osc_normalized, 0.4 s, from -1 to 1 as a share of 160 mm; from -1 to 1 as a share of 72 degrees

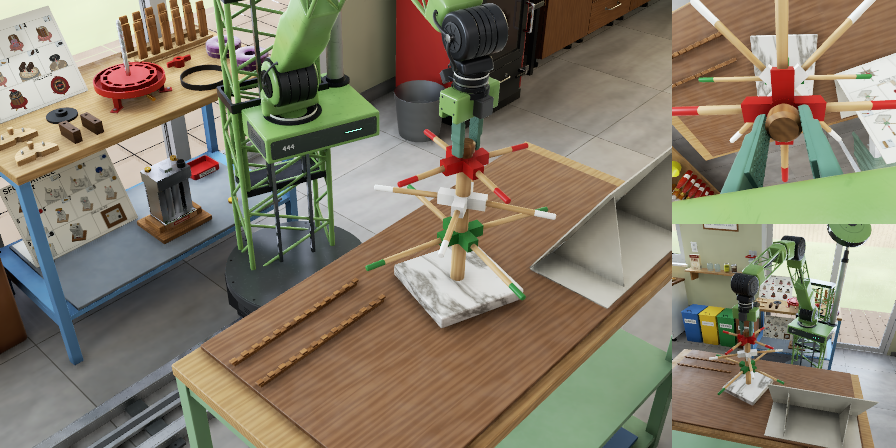R 929 24 1169, 0 -1 -100, -24 97 0, 34. Base. Camera 2064 -742 1972, -75 32 -58, 42 91 -4

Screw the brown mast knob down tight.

[0.000, 0.000, 0.000, 0.000, 0.000, 0.122, 0.06, 0.000, 0.000, 0.000]
